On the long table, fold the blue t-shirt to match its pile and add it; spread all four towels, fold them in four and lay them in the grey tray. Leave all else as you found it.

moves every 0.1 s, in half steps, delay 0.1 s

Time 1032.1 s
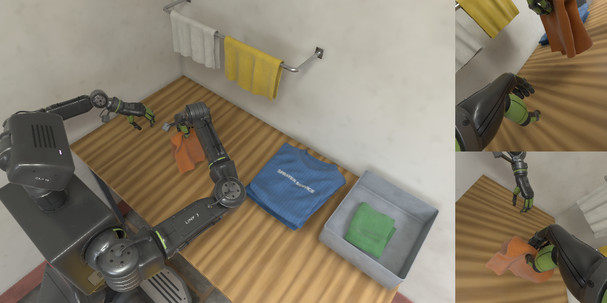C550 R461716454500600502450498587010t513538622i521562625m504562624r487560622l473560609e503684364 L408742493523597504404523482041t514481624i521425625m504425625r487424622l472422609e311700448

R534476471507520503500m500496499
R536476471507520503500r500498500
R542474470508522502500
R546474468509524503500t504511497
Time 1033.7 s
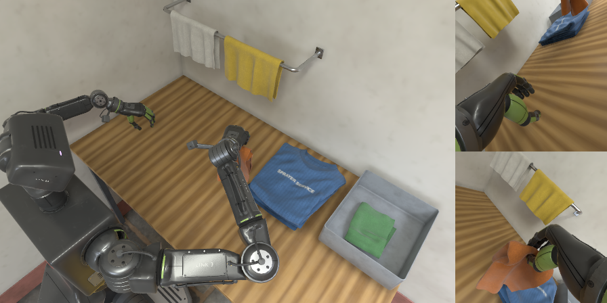C550 R510699425512594533529465589008t511538622i521560625m504562625r487558622l473559609e519685316 L408742493523597504404523482041t514481624i521425625m504425625r487424622l472422609e311700448

R561490465511526495500
R557492467511526495500e499500465
R552494471509524496500e497498471
R549494473508520497500
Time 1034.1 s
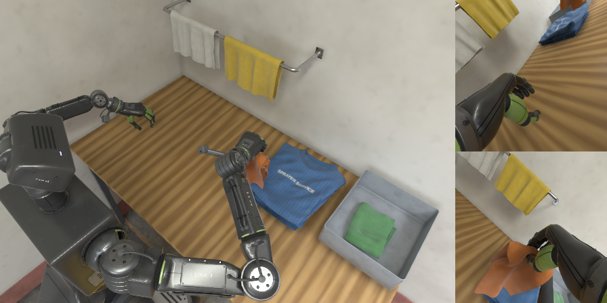C550 R523698418522590537544457579008t511538622i521560625m504562625r487558622l473558609e519685308 L408742493523597504404523482041t514481624i521425625m504425625r487424622l472422609e311700448

R548494475508520497500
R544500476508520497500
R542496477508518497500
R537496480505516497500
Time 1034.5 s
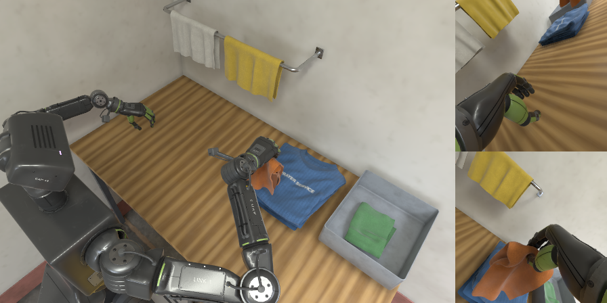C550 R534697413530588538554452569008t511538622i521560625m504562625r487558622l473558609e518686304 L409742493523597504404523482041t514481624i521425625m504425625r487424622l472422609e311700448

R523498487503510498500
hold
hold
hold
